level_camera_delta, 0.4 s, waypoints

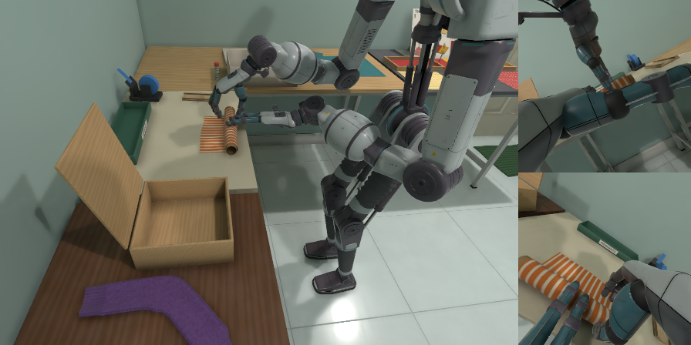R -83 552 1013, 0 100 0, -99 0 -13, 53, tips 21 21 153, 30 95 155, 6 95 154. L 23 638 968, -48 88 0, 87 48 14, 119, tips 155 -9 50, 37 -178 118, 6 -192 123. Base. Camera 1384, 4 64 77, 100 -6 0

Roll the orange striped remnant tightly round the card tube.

R481428508500500500501t500499500i500501500m500501500 L500502500500500499500t500500500i501501501m500502502 B500500500
